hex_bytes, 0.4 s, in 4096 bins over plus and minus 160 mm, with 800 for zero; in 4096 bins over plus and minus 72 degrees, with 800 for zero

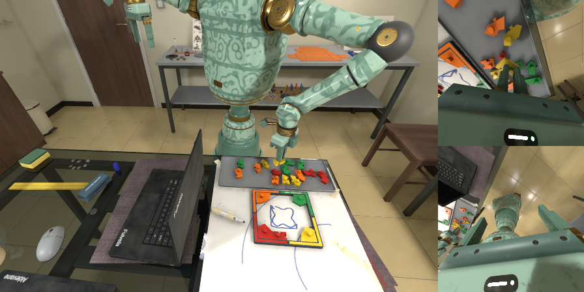R -290 183 873, 0 100 0, -65 0 76, 110. L 228 559 617, 0 100 0, 71 0 70, 11. Base. Camera 1390, -2 63 78, 100 3 0

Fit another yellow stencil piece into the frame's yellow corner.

8008008008008008000005A15037F08047FA394F08800800800
